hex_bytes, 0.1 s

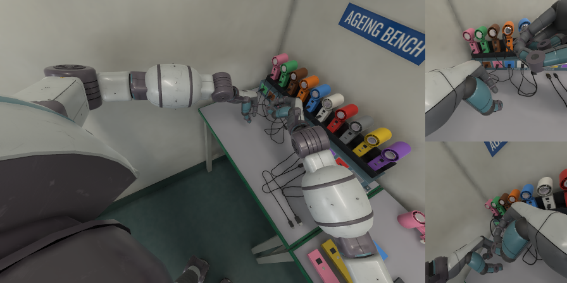R 232 524 541, -61 42 67, 74 -1 67, 0, tips 24 47 133, 28 62 135, 9 56 79. L 179 634 578, 29 94 -18, -58 2 -82, 12, tips 21 -35 153, 23 -81 155, 9 -55 93. Base. Camera 743, 0 82 57, 100 0 0

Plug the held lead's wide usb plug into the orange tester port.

7DA8117B2800800800FFF800800800800800800800800800800800800800800800E67800800800800800800800800800800800800
